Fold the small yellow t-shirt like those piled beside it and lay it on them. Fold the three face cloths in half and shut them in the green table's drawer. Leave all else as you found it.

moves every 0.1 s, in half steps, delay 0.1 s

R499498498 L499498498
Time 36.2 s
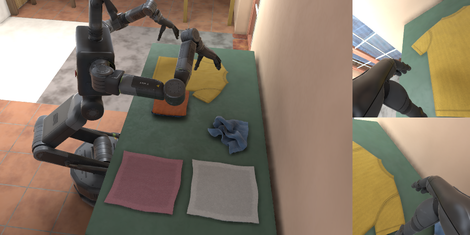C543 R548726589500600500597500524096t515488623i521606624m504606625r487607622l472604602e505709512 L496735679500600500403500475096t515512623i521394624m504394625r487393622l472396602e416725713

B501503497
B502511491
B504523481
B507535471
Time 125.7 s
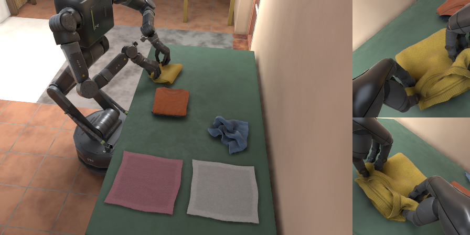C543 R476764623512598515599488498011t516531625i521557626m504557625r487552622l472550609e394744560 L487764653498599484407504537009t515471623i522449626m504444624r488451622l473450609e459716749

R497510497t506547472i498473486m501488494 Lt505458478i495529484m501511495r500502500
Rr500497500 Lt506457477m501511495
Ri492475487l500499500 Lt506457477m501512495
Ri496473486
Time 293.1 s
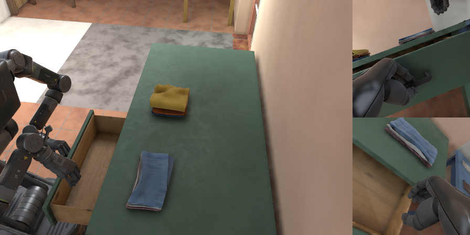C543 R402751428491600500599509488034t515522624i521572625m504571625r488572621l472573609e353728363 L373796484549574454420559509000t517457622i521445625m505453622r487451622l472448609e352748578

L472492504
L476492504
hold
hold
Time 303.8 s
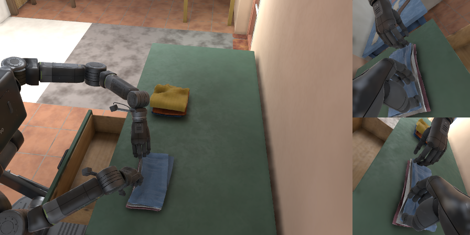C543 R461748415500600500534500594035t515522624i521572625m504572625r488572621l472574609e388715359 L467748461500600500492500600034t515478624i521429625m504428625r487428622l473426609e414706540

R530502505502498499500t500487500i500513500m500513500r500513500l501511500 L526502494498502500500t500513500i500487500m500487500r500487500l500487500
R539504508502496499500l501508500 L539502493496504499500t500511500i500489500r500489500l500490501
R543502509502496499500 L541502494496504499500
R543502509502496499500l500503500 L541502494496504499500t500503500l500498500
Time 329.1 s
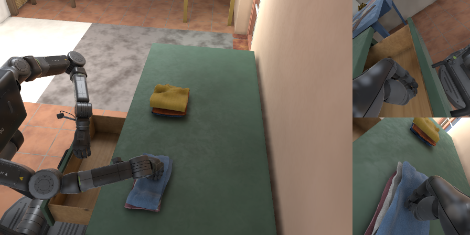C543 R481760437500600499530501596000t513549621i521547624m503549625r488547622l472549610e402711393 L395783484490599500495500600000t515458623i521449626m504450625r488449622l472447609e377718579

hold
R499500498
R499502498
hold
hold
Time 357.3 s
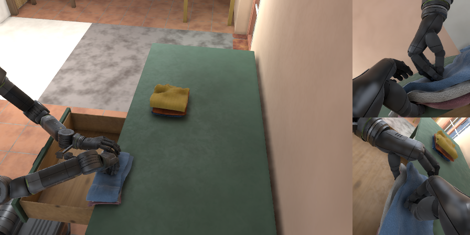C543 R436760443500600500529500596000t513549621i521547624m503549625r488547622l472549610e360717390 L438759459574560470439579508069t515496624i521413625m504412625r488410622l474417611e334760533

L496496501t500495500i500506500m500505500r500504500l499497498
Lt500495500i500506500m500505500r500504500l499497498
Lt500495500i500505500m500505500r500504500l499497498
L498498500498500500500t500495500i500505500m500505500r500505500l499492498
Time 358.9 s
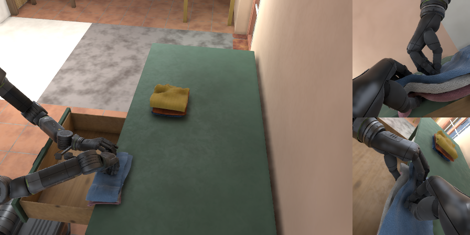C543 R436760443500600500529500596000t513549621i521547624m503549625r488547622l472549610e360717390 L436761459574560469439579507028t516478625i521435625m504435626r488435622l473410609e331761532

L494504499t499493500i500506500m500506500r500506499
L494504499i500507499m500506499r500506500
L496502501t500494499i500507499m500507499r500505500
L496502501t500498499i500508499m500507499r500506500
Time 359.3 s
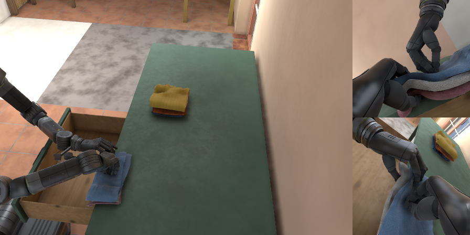C543 R436760443500600500529500596000t513549621i521547624m503549625r488547622l472549610e360717390 L435762459574560469439579507022t515476625i521439626m504439626r488441622l473410609e330762532

L496504501m500507499r500507499
Li500508499m500508499r500507499
Li500508499m500506499r500507499
Lt500489498i500506498m501504498
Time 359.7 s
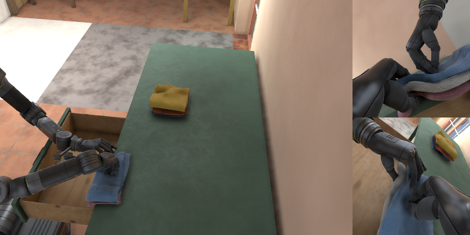C543 R436760443500600500529500596000t513549621i521547624m503549625r488547622l472549610e360717390 L435762459574560469439579507022t515480625i521443626m504443627r488445622l472410609e329762532

Lt502473493i499513494m501508495r500506499l500501500
Lt501480496i499511496m501508497r501504498l500504500
Lt503466488i498520492m501513494r501507497l500510500
Lt505454477i498528486m501517491r502509496l500514500
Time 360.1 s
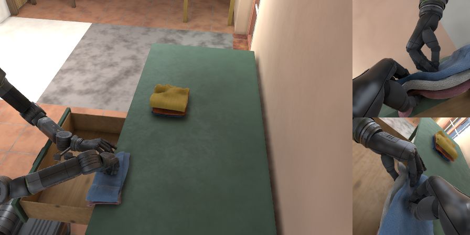C543 R436760442500600500529500596000t513549621i521547624m503549625r488547622l472549610e360717390 L435762459574560469439579508017t515476625i521445626m504444627r487447623l472412609e329762532

Lt505453477i496528486m501517491l500516500
Lt500485497i496509497m499506497r501504498l500501500
Lt503468488i497520491m501512494r501506497l500501500
Lt501480495i499512495m503507497r500504498l500504500
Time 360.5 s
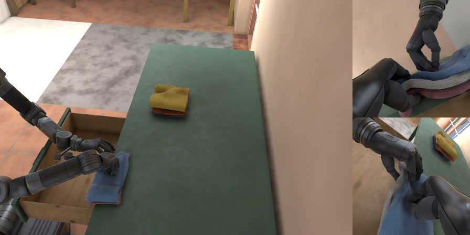C543 R436760442500600500529500596000t513549621i521547624m503549625r488547622l472549610e360717390 L435762459574559469440579508014t515475624i521445627m502445626r487447623l472425609e329762532

Lt503462486i498522490m502513494r501506497l500513500
Lt506450475i496529485m502517491r501508496l501516500
Lt500483496i498511496m501506497r501504498l501502500
Lt503467487i498521491m502512494r501506497l501502500
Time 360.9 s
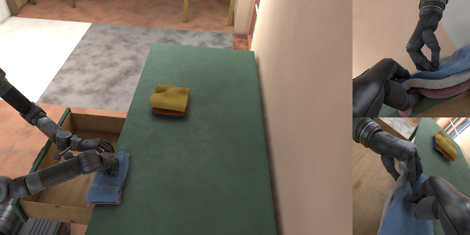C543 R436760442500600500529500596000t513549621i521547624m503549625r488547622l472549610e360717390 L435762459574560469440579508012t515472624i521445627m501445627r487447623l472439610e329762532

Lt506453476i497530485m504516492r502508496l500505500
Lt500487498i499509497m501506498r501503499l500504500
Lt502471490i498517493m502510495r501505498l500508500
Lt505455479i497527487m502516492r501507497l500510500
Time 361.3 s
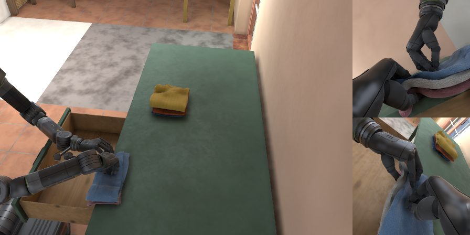C543 R436760443500600500529500596000t513549621i521547624m503549625r488547622l472549610e360717390 L435762459574560469439579508015t516474625i522444627m503444627r488446623l472441610e329762532

Lt500487498i499508498m501506498r500503498l500505500
Lt501471490i497517493m501511495r500505498l501505499
Lt504456479i497527487m501515492r501507497
Lt506447472i496532484m501518490r501508496
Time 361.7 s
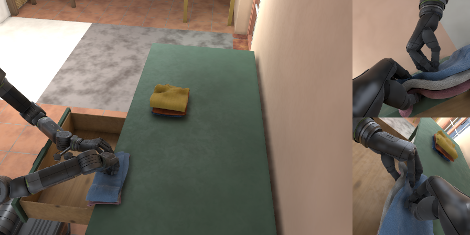C543 R436760443500600500529500596000t513549621i521547624m503549625r488547622l472549610e360717390 L435762459574560469439579508015t516474626i522444627m504444627r487446623l472449610e329762532

hold
Lt506450473i497531484
hold
Li496531484m495517491
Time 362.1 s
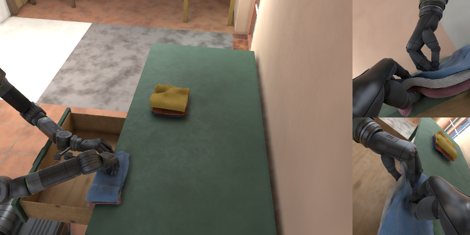C543 R436760443500600500529500596000t513549621i521547624m503549625r488547622l472549610e360717390 L435762459574560469439579508011t516471625i522444627m510445627r487446622l472450609e329762532

hold
Lm496518491
Li496532484
Lt506450472
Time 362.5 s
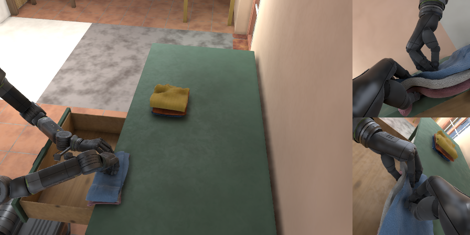C543 R436760442500600500529500596000t513549621i521547624m503549625r488547622l472549610e360717390 L435762459574560469439579508011t515471625i522444627m504444627r486446622l472450609e329762532

Lm501519490
Lt507449472
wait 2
Li496533484
Ll500501500
hold
Lm500519490
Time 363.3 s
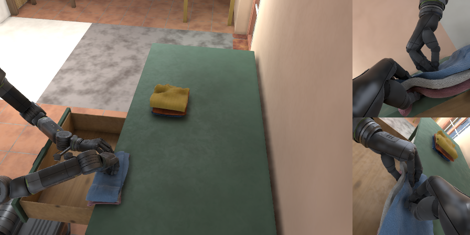C543 R436760442500600500529500596000t513549621i521547624m503549625r488547622l472549610e360717390 L435762459574560469440579508011t515471625i522445627m505444627r486446622l472451609e329762532

hold
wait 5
R499476496500502498500t508533478i497478488 L498502500
R500454492502504499500t505518491i499492497m501499499r498511503l497509502 L498500500501500502500
R501440488505506497500t502479506i502523505m499524504r497534504l495531502 L498498500
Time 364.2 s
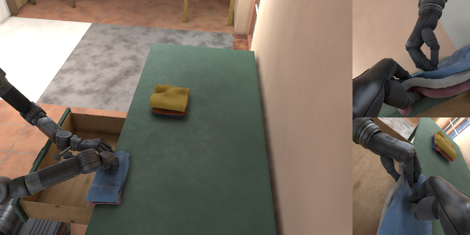C543 R436758442501600500530499595000t513549621i521547625m503549625r487547622l472549610e360717390 L435762459574560469439579508011t516471625i522445627m506444627r486446622l472451609e329762532

R499444485507508498500t501450505i501544503m500544502r499545502l498545497 L498498501
R491458477509514498500t500447504i499549500m500544501r500538498l502535495
R481476469513522497500t501459498i498533497m502526498r503521497l503520494
R474490463516526496500i498517496m502515497r502513497l503511495 L498500500
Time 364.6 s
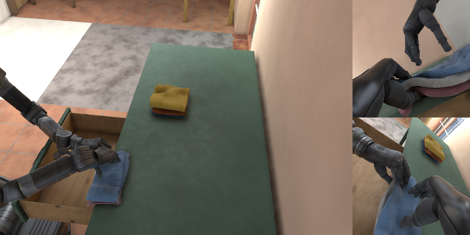C543 R435748438503600507540493592081t513499626i522595627m503594627r486596624l470595607e357717381 L435762459574560470439579508011t516471625i522445627m506445627r486446622l472451609e330761533

R473490460517528496500
R474488463515528498500
R474488463515528498500e452522443
R474488465516528496500 Le505496503
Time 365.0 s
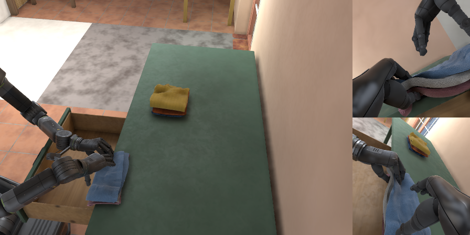C543 R430746430508598517557482580093t515491624i521598627m504602625r487603622l472601604e348724368 L435762459574560470439579508011t516471625i522445627m506445627r487446622l472451609e330761533

R474490463517528496500
R474490463517528496500
R474490463516528496500
R474488465516526496500 L498500501
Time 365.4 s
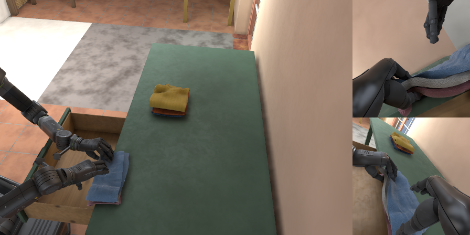C543 R425744423515595526570471565093t515491624i521598627m504602625r487603622l472601604e337728359 L435761459574560470439579508011t516471625i522445627m506445627r487446622l472451609e331761534

R475490467516528496500
R478500480513528489500
R480510497511530482500
R482514508508530477500
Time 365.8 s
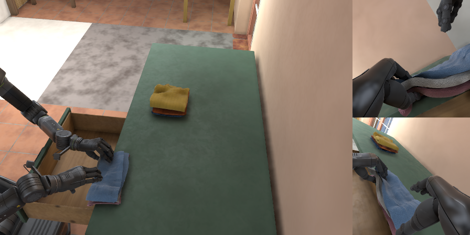C543 R421744418528591531579460546093t515491624i521598627m504602625r487603622l472601604e325733354 L434761459574561470439579508011t516471625i522445627m506445627r487446622l472451609e331761534

R484514508508532477500
R484514508508532475500
R484516508508532475500
R484516508508532475500
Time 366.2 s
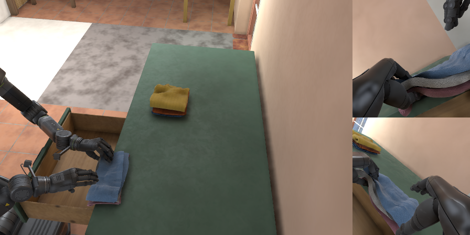C543 R419747420549582527579444526093t515491624i521598627m504602625r487603622l472601604e314746360 L434761459574561470439579508011t516471625i522445627m506445627r487446622l472451609e331761534

R486516507508532475500
R486516507508532475500
R485518509508532475500
R485516509508534475500
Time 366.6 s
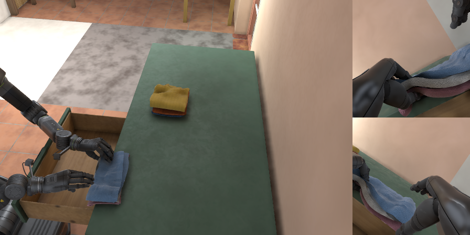C543 R417750421568571520572430504093t515491624i521598627m504602625r487603622l472601604e300761379 L434761459574561470439579508011t516471625i522445627m506445627r487446622l472451609e331761534

R488518507506532477500e438542625
R500524508502520484500
R513530507500508492500
R521532507499502496500
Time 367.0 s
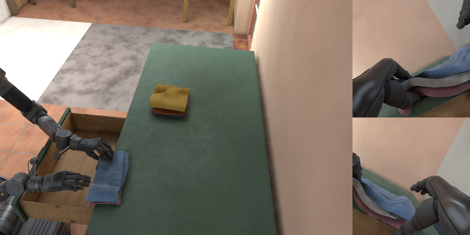C543 R416753422578562511563423492093t515491624i521598627m504602625r487603622l472601604e292767396 L434761459574560470439579508011t516471625i522445627m506445627r487446622l472451609e331761534

R523534508499500496500
R522532510499500494500
R523530508499500494500
R520532509499500496500
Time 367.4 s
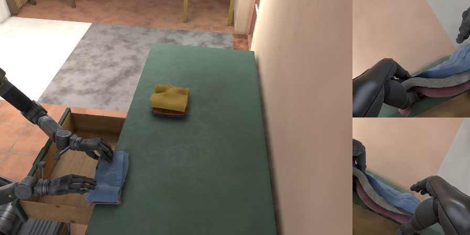C543 R421761424580559511560420492093t515491624i521598627m504602625r487603622l472601604e293768405 L434761459574561470439579508011t516471625i522445627m506445627r487446622l472451609e331761534

R521528507499500496500
R526520502
R530508497
R532500496
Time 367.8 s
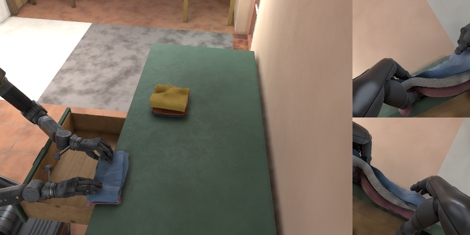C543 R426765424581557510558419493093t515491624i521598627m504602625r487603622l472601604e297767409 L434761459574561470439579508011t516471625i522445627m506445627r487446622l472451609e331761534

R530500495
R532500496
R528502495
R519500498
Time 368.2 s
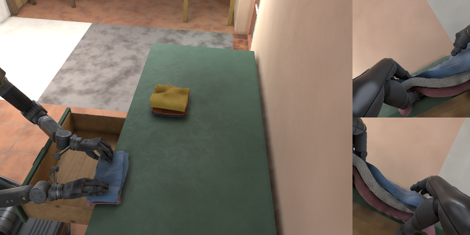C543 R433766423581557510558419493093t515491624i521598627m504602625r487603622l472601604e303766409 L434761459574561470439579508011t516471625i522445627m506445627r487446622l472451609e331761534

hold
R500498500
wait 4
R500500502
hold
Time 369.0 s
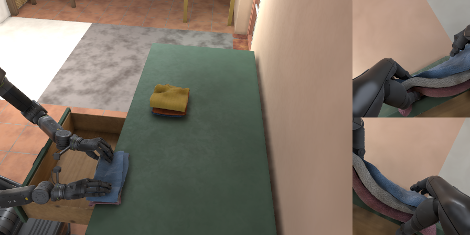C543 R434766423581557510558419493093t515491624i521598627m504602625r487603622l472601604e304766409 L434761459574561470439579508011t516471625i522445627m506445627r487446622l472451609e331761534

R500500500
hold
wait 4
R500492500t500505500i500502499m500495500r500497500l500497502
R500488500500500502500i500497499r500496500
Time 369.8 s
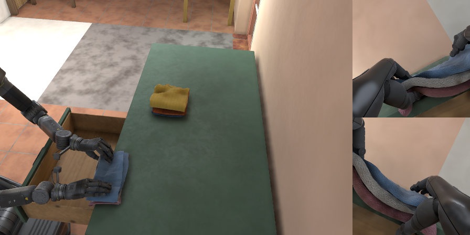C543 R434766424581557510558419493093t515491624i521598627m504602625r487603622l472601604e304766409 L434761459574561470439579508011t516471625i522445627m506445627r487446622l472451609e331761534

R498484500t500505500i500496499m500495500r500496500l500497502
R498484500t500505500m500495500r500496500l500498501
R498484500501500502500t500512501i500501500r500494500l500496502
R500482500t500502500i500501499m500498500r500499500l500498501
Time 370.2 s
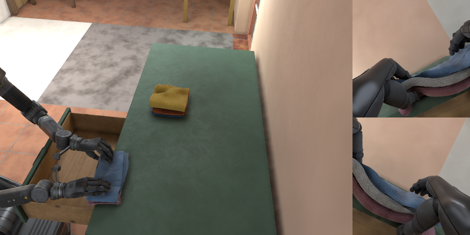C543 R434763423581558510559420493080t515499624i521593626m504595625r488597622l472597606e305766407 L434761459574561470439579508011t516471625i522445627m506445627r487446622l472451609e331761534

R500482500t500508501i500496500m500497500r500495500l500495502
R500484500500500502500t501518500i500489500m500494500r500494500l501495502
R498484500t500497500i500501500m500500501r500499500l500501500
R498482500500500502500t500493499m500502500l500503499
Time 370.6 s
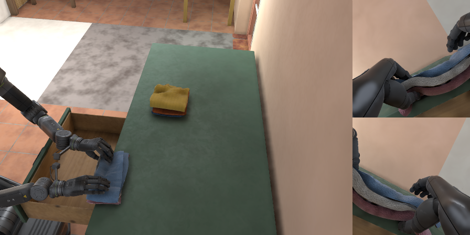C543 R434761424580559511560421492068t515507625i521589626m504591625r488592622l472592608e305766405 L434761459574561470439579508011t516471625i522445627m506445627r487446622l472451609e331761534

R500488500t499489498i500506499
Rt500495499
Rt500499500
hold
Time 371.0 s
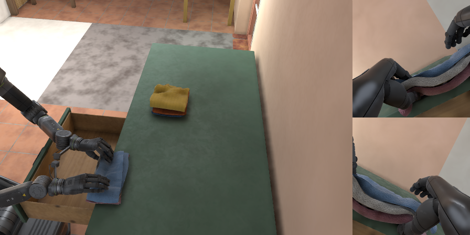C543 R434758424579560510561421493079t515499624i521593625m504593625r487594622l472595607e306766404 L434761459574561470439579508011t516471625i522445627m506445627r487446622l472451609e331761534

hold
Rt500501500i500498500m500499500l500499500
Rt500505500i500494500m500495500r500496500l500496502
R498498500i500494500l500497501
R498496500502498500500t500505500i500494500m500495500r500496500l500494502
Rt500505500i500494500m500495500r500496500l500492501
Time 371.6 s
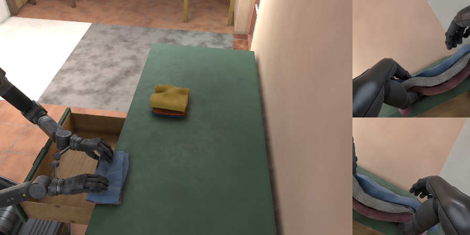C543 R433758424579560511561421492069t515504624i521587625m504589625r488590622l472591609e306766403 L434761459574561470439579508011t516471625i522445627m506445627r487446622l472451609e331761534

Rt500505500i500494500m500495500r500496500
R498498500t500505500i500494500m500495500r500496500l500495500
Rt500505500i500495500m500495500r500495500l500496500
Rt500505500i500495500m500495500l500495500
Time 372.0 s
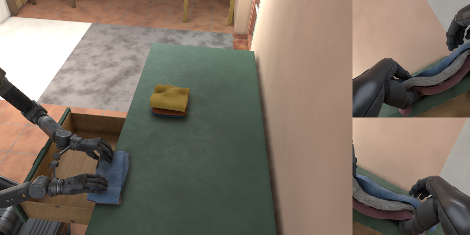C543 R433758423579560512561421492058t515508624i521580625m504583625r488586622l472583609e306765402 L434761459574561470439579508011t516471625i522445627m506445627r487446622l472451609e331761534

R498500500t500505500i500495500m500495500r500495500l500495500
R496502501t500505500i500495500m500495500r500495500l500496500
R496504501t500505500i500496500m500495500r500495500l500495500
R496502501t500504500i500496500m500495500r500495500l500495500
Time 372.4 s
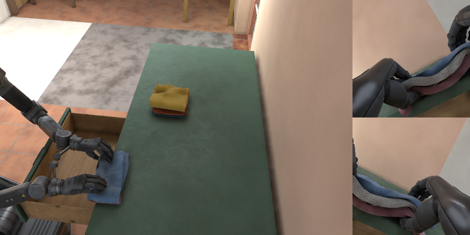C543 R433759424579560512561421492047t515514624i521574625m504577625r488580622l472577609e306766403 L434761459574561470439579508011t516471625i522445627m506445627r487446622l472451609e331761534

R496502499t500504500i500496500m500495500r500495500l500495500
R496502499t500505500i500496500m500495500r500495500l500495500
R496504501t500505500i500496500m500495500r500494500l500495500
Rt500505500i500496500m500495500r500494500l501495500
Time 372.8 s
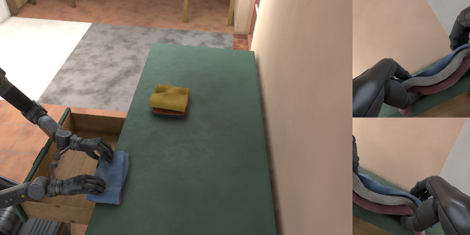C543 R432759423579560512561421492037t515518624i521570625m504571625r488574622l472571609e305766403 L434761459574561470439579508011t516471625i522445627m506445627r487446622l472451609e331761534

R498502501t500505500i500496500m500495500r500494500l501495500
R496502499t500505500i500496500m500495500r500494500l500495500
Rt500506500i500495500m500495500r500494500l500495500
R496502501t500506500i500495500m499495500r500494500l500495500
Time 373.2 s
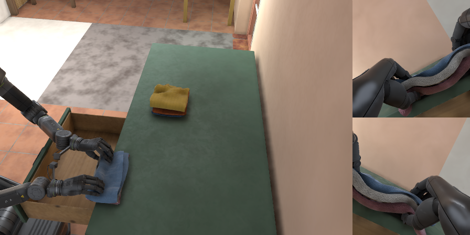C543 R431760424579560512561421492028t515522625i521565625m505565626r488566622l472564609e304766403 L434761459574561470439579508011t516471625i522445627m506445627r487446622l472451609e331761534

R496502501t500507500i500495500m499494500r500494499l500495500
R496504501t500507500i500494500m500494500r500494499l500495500
Rt500508499i500494499m500493499r500494499l500495500
R496504499t501504499i500493499m500492499r500495500l500494500
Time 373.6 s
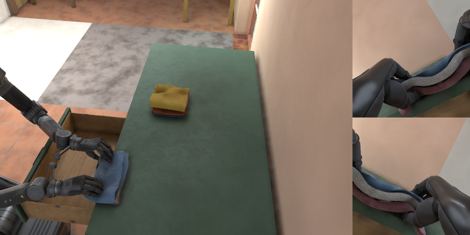C543 R431761424579560512561421492020t514526625i521561626m504561627r487560622l472557609e303766404 L434761459574561470439579508011t516471625i522445627m506445627r487446622l472451609e331761534

R496504499i500492499m500492499r500495500l500494500
Rm500497498r500494500l500494500
Ri500492499r500493499l501495500
Ri500492499r500493499
